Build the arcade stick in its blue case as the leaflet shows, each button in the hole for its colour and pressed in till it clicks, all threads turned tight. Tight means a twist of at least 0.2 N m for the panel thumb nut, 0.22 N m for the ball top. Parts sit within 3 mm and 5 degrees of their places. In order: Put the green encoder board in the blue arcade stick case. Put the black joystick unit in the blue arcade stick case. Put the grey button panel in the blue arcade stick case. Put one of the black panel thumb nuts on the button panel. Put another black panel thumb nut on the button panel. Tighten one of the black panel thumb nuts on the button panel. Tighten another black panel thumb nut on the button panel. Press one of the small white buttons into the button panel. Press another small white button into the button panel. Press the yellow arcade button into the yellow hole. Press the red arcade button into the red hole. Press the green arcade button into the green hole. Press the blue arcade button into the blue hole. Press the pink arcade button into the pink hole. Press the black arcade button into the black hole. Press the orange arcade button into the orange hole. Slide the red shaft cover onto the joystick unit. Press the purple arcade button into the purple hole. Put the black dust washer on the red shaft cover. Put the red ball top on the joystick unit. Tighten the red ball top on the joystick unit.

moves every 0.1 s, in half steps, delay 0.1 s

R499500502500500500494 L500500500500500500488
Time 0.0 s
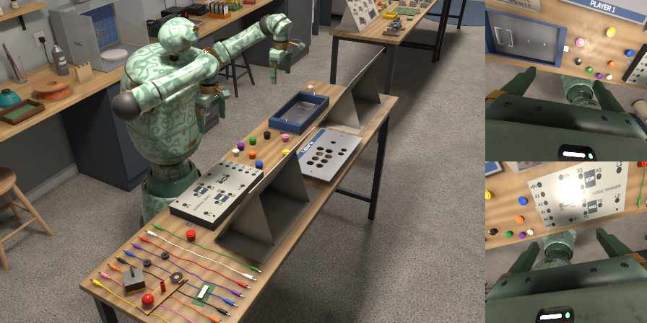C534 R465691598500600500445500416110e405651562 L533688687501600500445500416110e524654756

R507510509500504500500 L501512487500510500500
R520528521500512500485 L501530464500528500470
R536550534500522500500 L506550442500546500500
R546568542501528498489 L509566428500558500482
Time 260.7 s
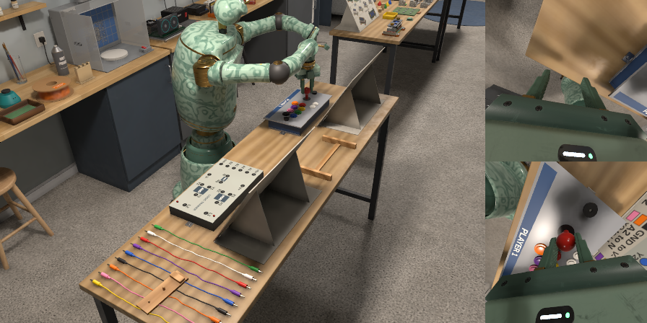C534 R568732742501600500599499514033e530680680 L578735802500600500476500403060e543683865

R496502500501618503500
R497502501501610503500
R497500501499568502500
R497500501499526502500
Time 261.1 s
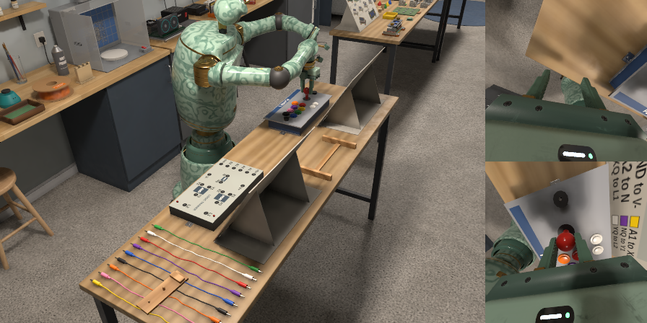C534 R568733741501600500575500434033e530686681 L578735802500600500476500403060e543683865

hold
hold
R497500501500450500512
R497500501500402500500
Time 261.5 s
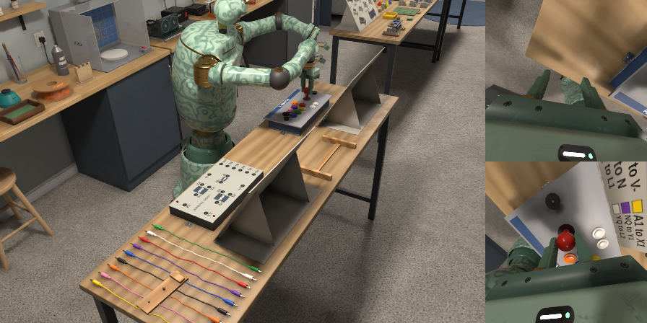C534 R568733741500600500567500426033e530686681 L578735802500600500476500403060e543683865

R499500502500382500500
R500498500500382500500
R500498500501382498500
R500498500501384498500
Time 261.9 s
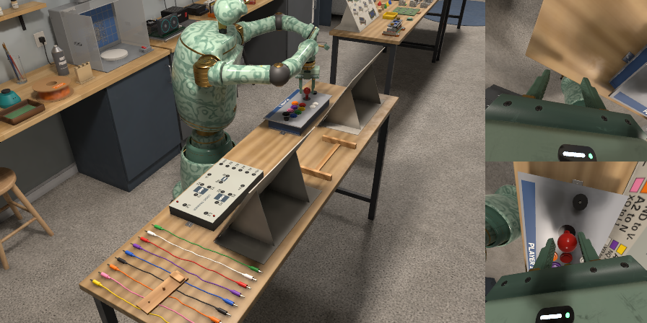C534 R567733742500600500600500496045e530681681 L578735802500600500476500403060e543683865

R498498499500382500500
R498498499500382500500
R500498500500382500500
R500498500500384500500e499488502
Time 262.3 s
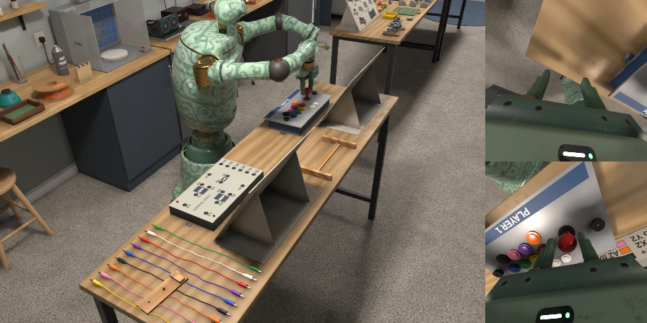C534 R567733742500600500567500575045e530676681 L578735802500600500476500403060e543683865

R500498500501382498500
R498500499501382498500
R498498499501382498500
R500498500500384500500
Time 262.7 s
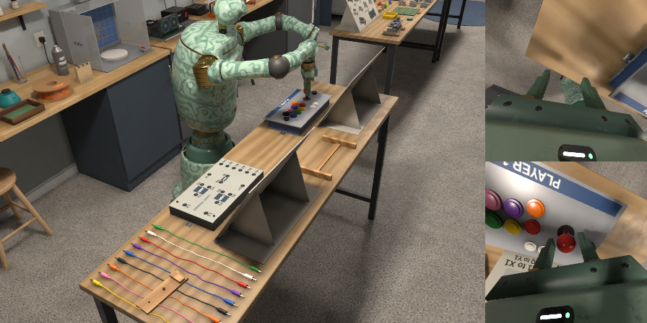C534 R567733742500600500485500599045e530673681 L578735802500600500476500403060e543684865

R500498500498382499500
R500498500501382498500
R497498501500382500500
R498498499500382500500
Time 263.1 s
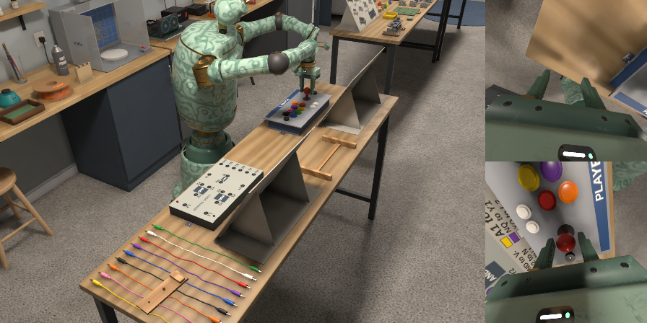C534 R567733742500600500414500552045e529669682 L578735802500600500476500403060e543684865

R500498500500382500500
R500500500501382498500
R498500499499382497500
R498498499498384499500
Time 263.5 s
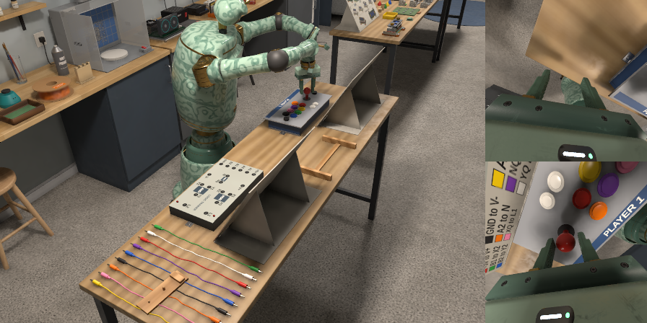C534 R568733742500600500406500467045e529667682 L578735802500600500476500403060e543684865

R497498501500382500500
R500498500500398500460
R500498500500480500460
R500498500500568500464
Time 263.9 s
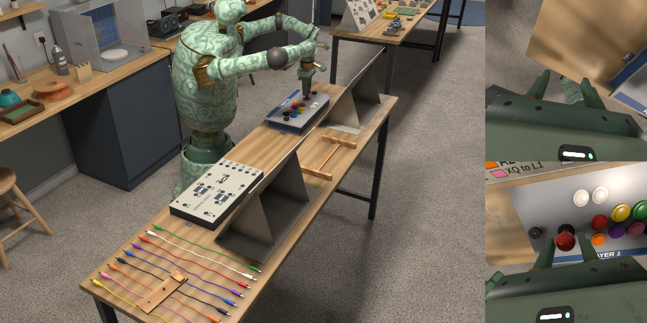C534 R567733742500600500462500408037e528665683 L578735802500600500476500403060e543684865

R498498499500610500500
R498500499500618500500e502516494
R498500499502618501500
R498500499502620501500
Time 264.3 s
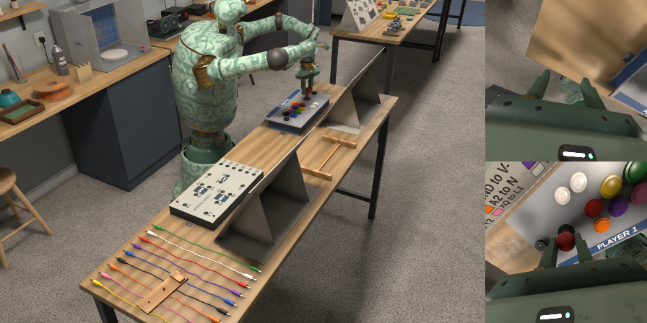C534 R568733742500600500413500450033e529666683 L578735802500600500476500403060e543684865

R497500501502620501500
R497500501499618502500
R497500501501616503500
R496500500502618501500
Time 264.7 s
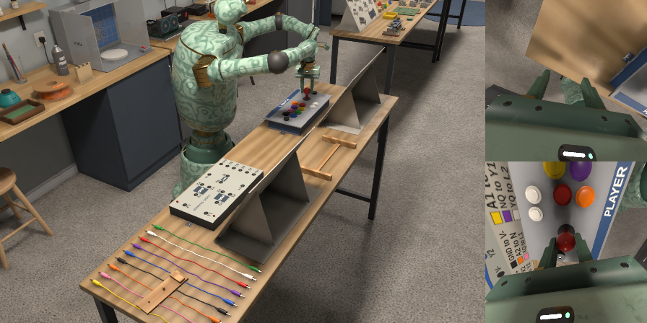C534 R568733742500600500407500536033e529669682 L578735802500600500476500403060e543684865

R496500500500618500500
R496500500501618503500
R496500500501618503500
R496500500501618503500e503524497
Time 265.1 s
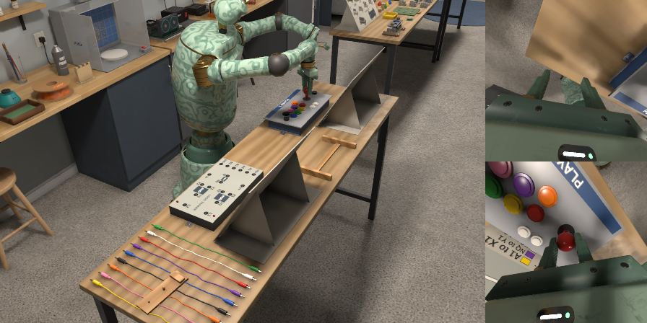C534 R568733742501600500468501595033e529671681 L578735802500600500476500403060e543683865

R497500501501618503500
R497502501502618501500
R497502501502616501500
R497502501500618500500
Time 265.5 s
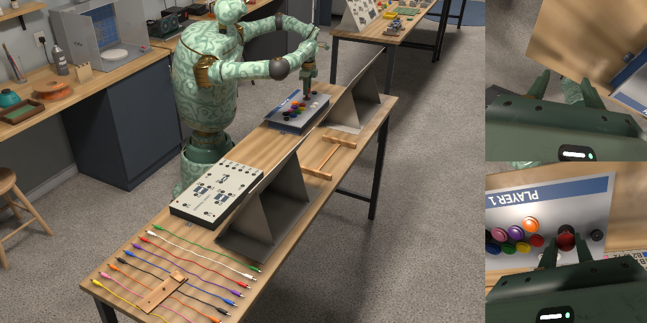C534 R568733742500600500553500585033e530676681 L578735802500600500476500403060e543684865

R497502501500618500500
R497502501501618503500
R497502501501616503500
R497502501501618503500
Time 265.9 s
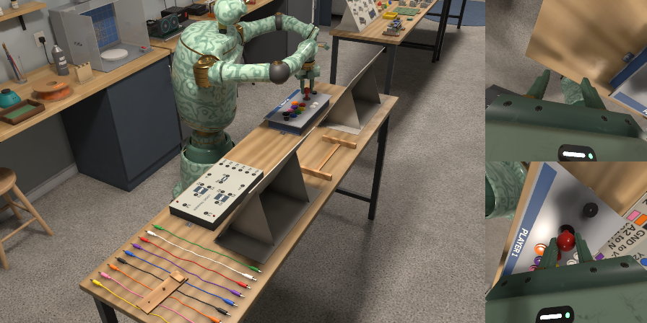C534 R568733742501600500599499514033e530680680 L578735802500600500476500403060e543684865

R497502501499618502500
R496502500501610503500e501532503
R496502500502570501500
hold
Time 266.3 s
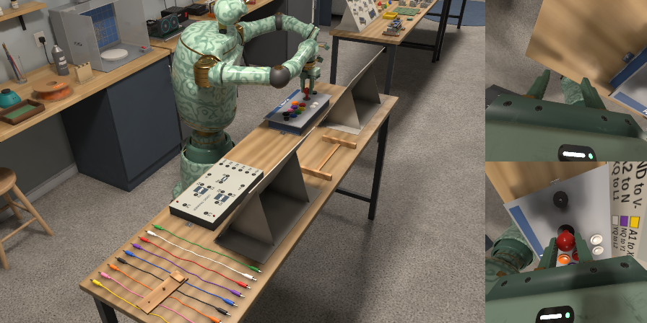C534 R568733742500600500575499434033e530685681 L578735802500600500476500403060e543684865

hold
R497500503499500502500
hold
hold
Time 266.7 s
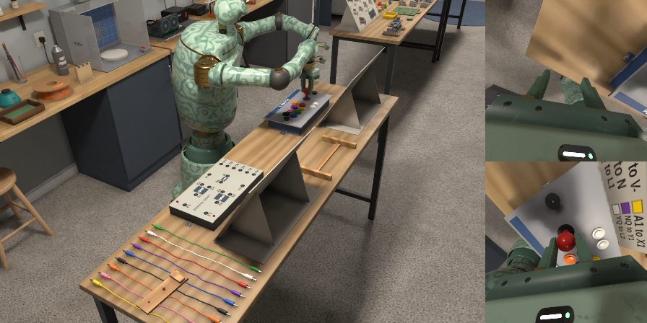C534 R568733741501600500567499426033e530686681 L578735802500600500476500403060e543684865

R497500501500450500512
R497500501500402500500
R497500501500384500500
R500498500500384500500
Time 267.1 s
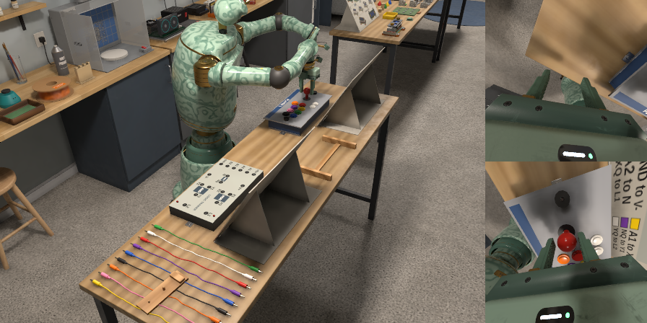C534 R567733742501600500588499453045e530684681 L578735802500600500476500403060e543684865

R500498500500384500500
R500498500500384500500
R500498500500384500500
R498498499500384500500
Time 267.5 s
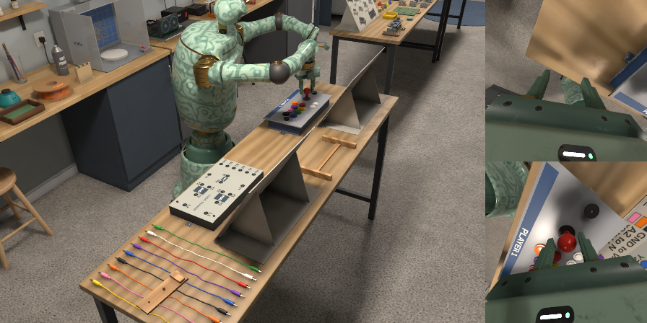C534 R567733742500600500593500536045e530679681 L578735802500600500476500403060e543684865

R498498499501384498500
R500500500501384498500
R500498500500384500500
R500498500498384499500
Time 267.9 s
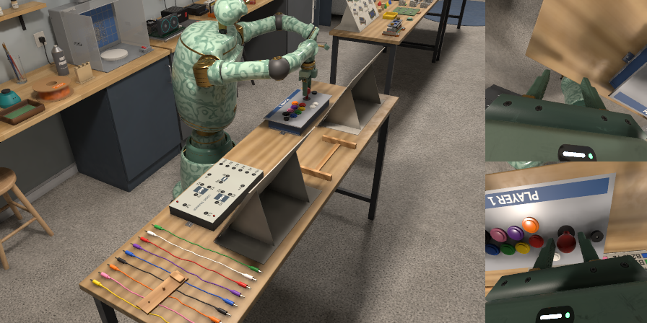C534 R567733742500600500532500595045e530674681 L578735802500600500476500403060e543684865

R500498500501386498500
R497500501500384500500
R498498499500386500500
R500498500501386498500
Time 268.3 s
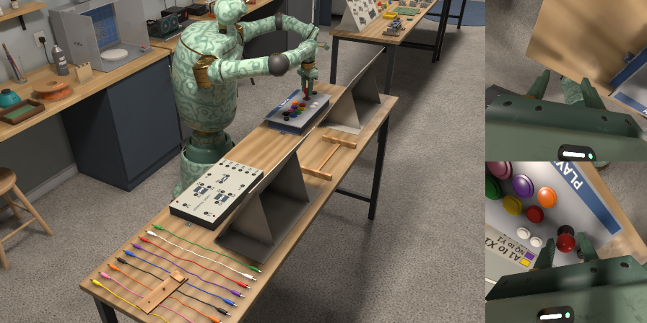C534 R567733742500600500449500586045e529671682 L578735802500600500476500403060e543684865

R500498500501384498500
R498498499498384499500
R497498501498384499500
R497500501500384500500
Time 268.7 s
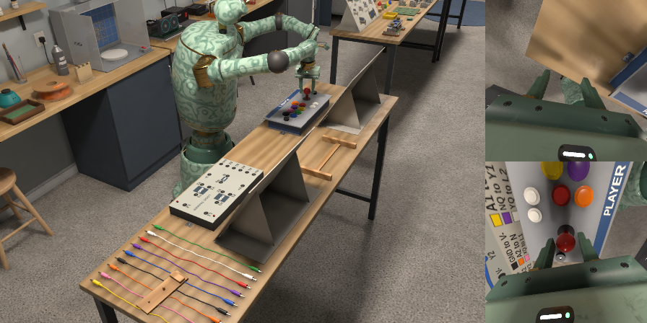C534 R568733742500600500401500517045e529668682 L578735802500600500476500403060e543684865

R500498500500386500500
R501498498500384500500
R500498500500384500500
R498498499500386500500
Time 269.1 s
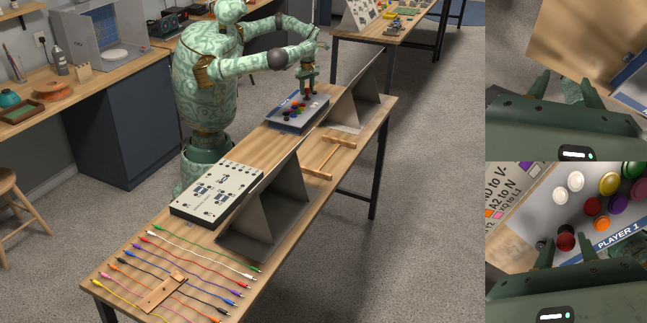C534 R567733742500600500423500436045e529665683 L578735802500600500476500403060e543684865

R498500499498384499500
R498500499498388499500
R499498502500418500500
R500498500500448500500
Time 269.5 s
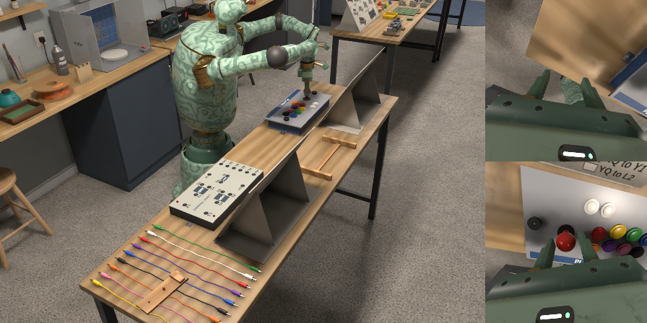C534 R567733742500600500497500400045e528664683 L578735802500600500476500403060e543684865

R500500500500462500500
R498500499500466500500
R498498499500468500500
R497498501500466500500e494478509
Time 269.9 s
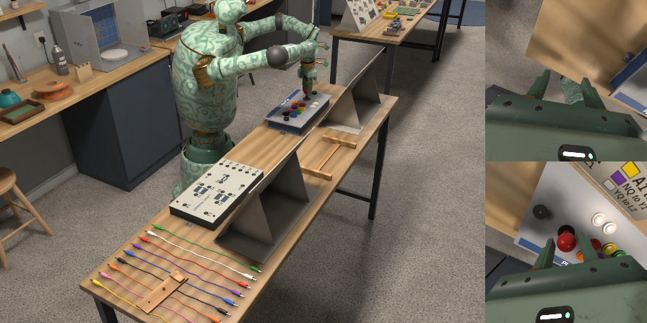C534 R568733742500600500531500405044e528663684 L578735802500600500476500403060e543684865

R498498499499474497460e484438528
R499498497499488497460e486444525
R501498498501498498464
hold
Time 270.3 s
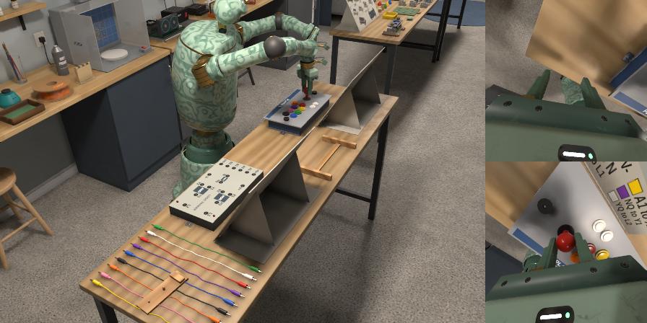C534 R567733742501600500547499412034e526655688 L578734802500600500476500403060e543683865

hold
hold
hold
hold
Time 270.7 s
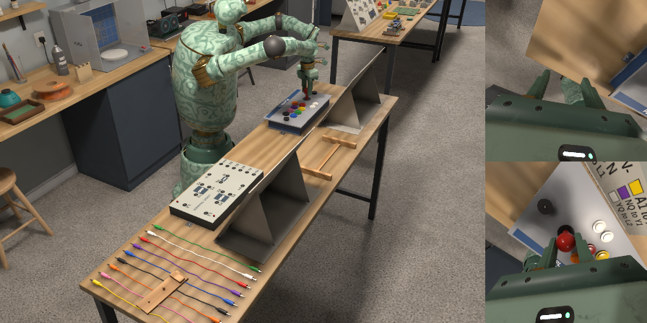C534 R567733742501600500547500412034e526655687 L578735802500600500476500403060e543683865

R498498499500544500500
R498498499500586500500
R498496499500602500500
R498496499502604501500
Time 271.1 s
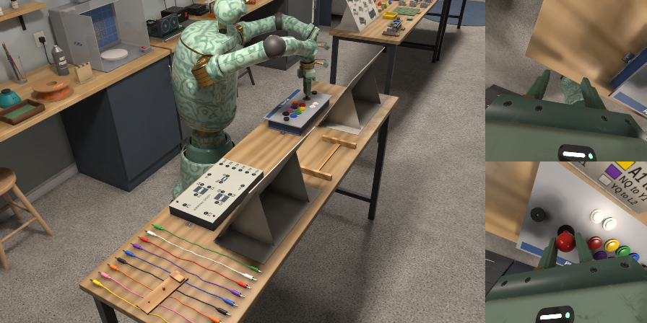C534 R567733742501600500508500400034e526655688 L578735802500600500476500403060e543683865

R498498499502606501500e496490505
R498498499502604501500
R498498499500604500500
R498498499500604500500
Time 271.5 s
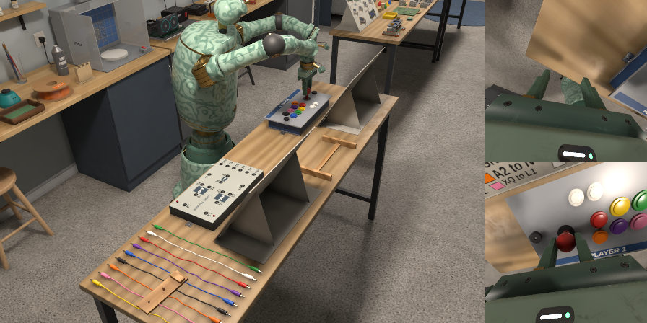C534 R567733742501600500436501423034e525653688 L578735802500600500476500403060e543683865

R498498499502606501500
R498496499502604501500
R498496499502604501500
R498498499500604500500e497490512
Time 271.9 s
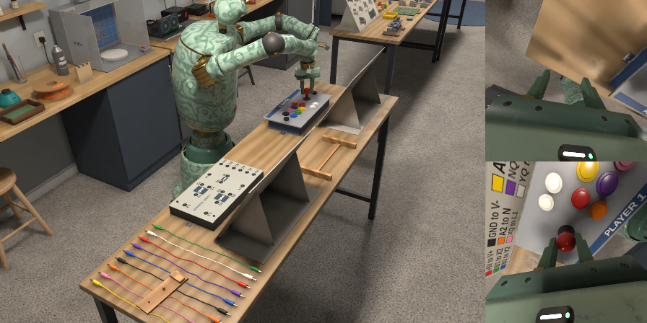C534 R567733741501600500400501491034e525652689 L578735802500600500476500403060e543683865

R500498500500604500500
R500498500502604501500
R500496500503604499500
R498496499503604499500e494484510
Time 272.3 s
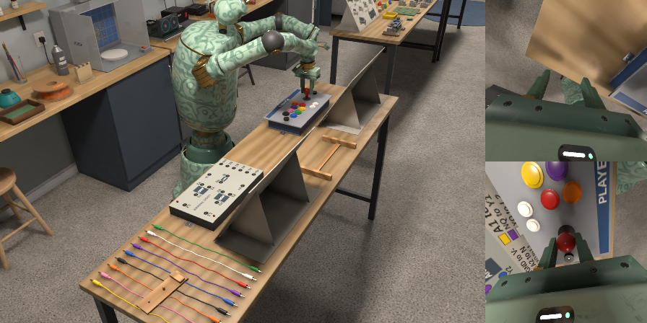C534 R567733741500600500423500563034e525651691 L578735802500600500476500403060e543684865

R498498499500606500500
R498498499500606500500
R500498500500604500500
R500498500502600501500
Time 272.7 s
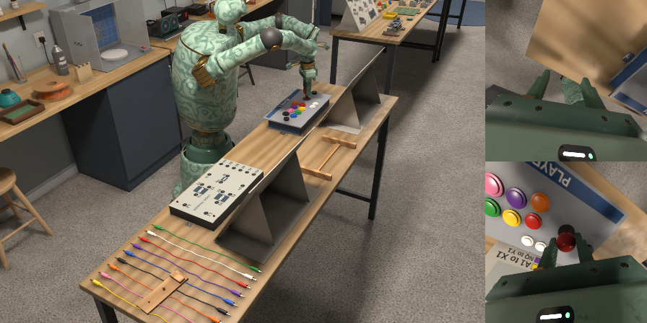C534 R567733741501600500490500599034e523648693 L578735802500600500476500403060e543684865

R498496499502584501500
R497496501500564500500
R499498502500554500500
R499498502500552500500
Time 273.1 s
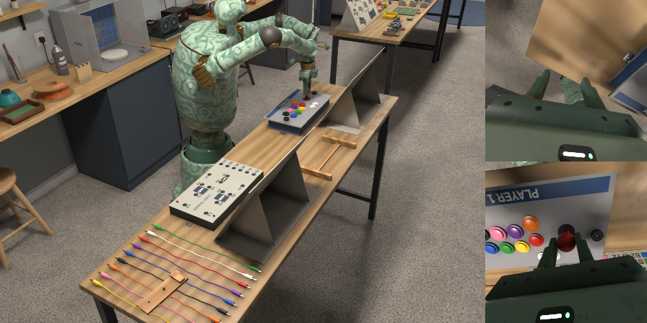C534 R567733741501600500546500589034e523646695 L578735802500600500476500403060e543684865

R500498500503552499500
R500496500503554499500
R498496499503554499500e500500494
R499498502500554500500
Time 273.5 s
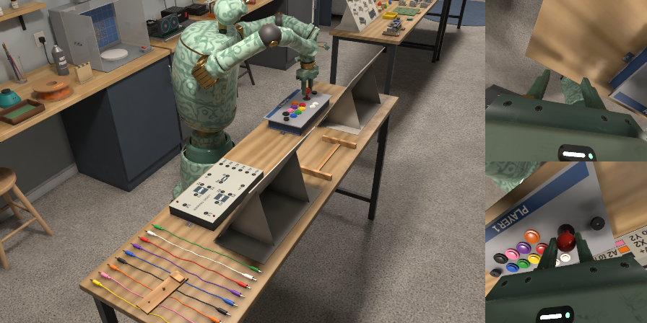C534 R567733741501600500577500564034e522645696 L578735802500600500476500403060e543684865

R499498502500552500500
R500498500503552499500
R498496499503554499500e501502492
R500496500503554499500
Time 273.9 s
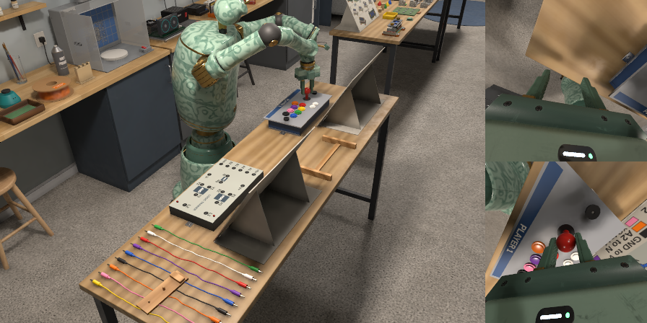C534 R567733741501600500596499529034e522645697 L578735802500600500476500403060e543684865

R500498500500552500500
R500498500500552500500
R500498500501554498500
R500498500501554498500
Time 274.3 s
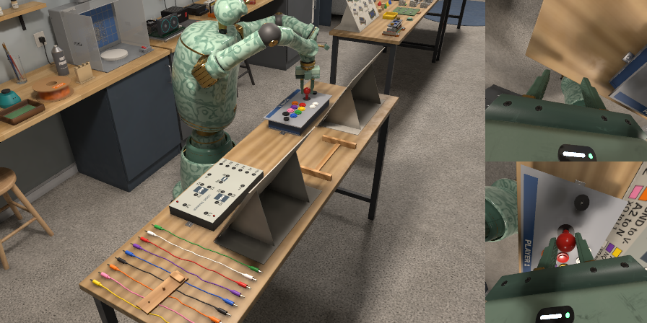C534 R567733741500600500599500489034e522645697 L578735802500600500476500403060e543684865

R500498500501552498500
R500498500501552498500
R500498500500552500500
R500496500500550500500
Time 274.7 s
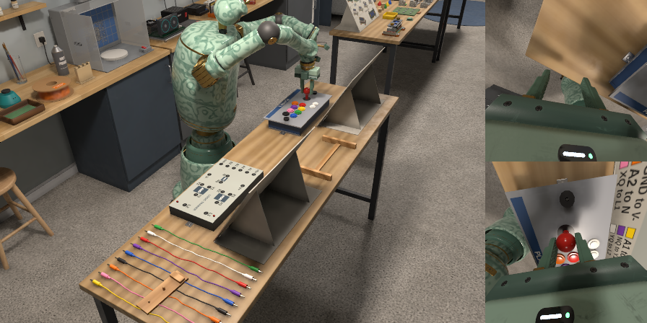C534 R567733742501600500587500452034e521643699 L578735802500600500476500403060e543684865

R500498500501532498500
hold
hold
hold
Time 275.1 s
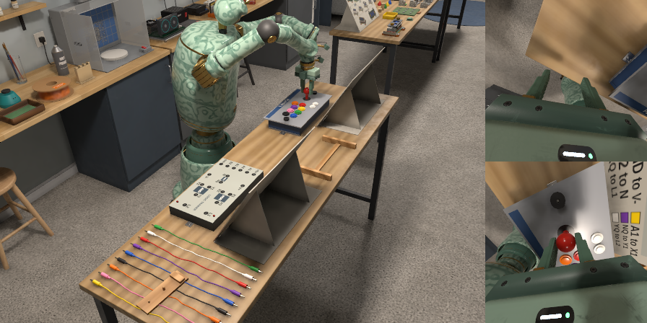C534 R567733742501600500577500436034e521643700 L578735802500600500476500403060e543684865

R500496500498452499510
R498496499498402499500
R498498499498382499500
R498500499496382499500
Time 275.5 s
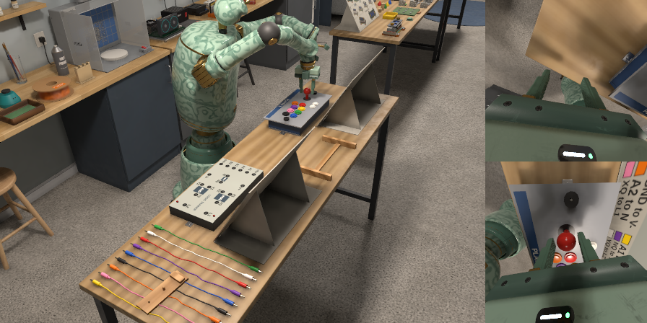C534 R567733741500600501597500477044e521644698 L578735802500600500476500403060e543684865

R498500499496382499500
R498498499498382499500
R498498499498382499500
R497498501498382499500
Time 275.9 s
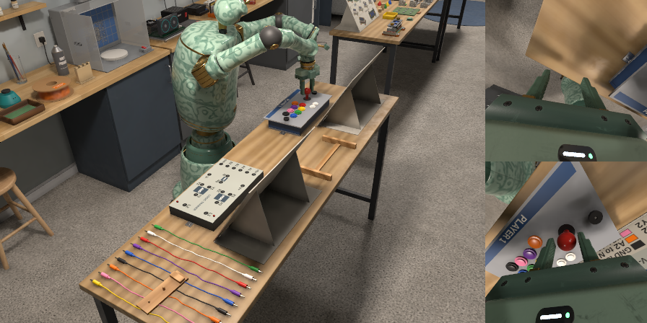C534 R567733741501600500580499561044e523647694 L578735802500600500476500403060e543684865

R499498502498382499500
R500500500498382499500
R500498500498382499500
R498498499498390499460
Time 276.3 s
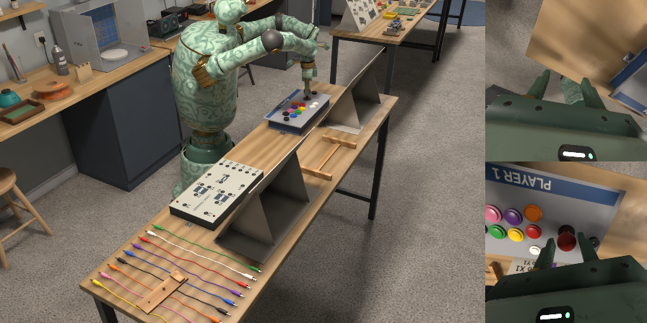C534 R567733741501600500504500600044e524650691 L578735802500600500476500403060e543684865

R498500499498430499460
R498500499500474500460
R500500500500496500490
R500500500500502500490
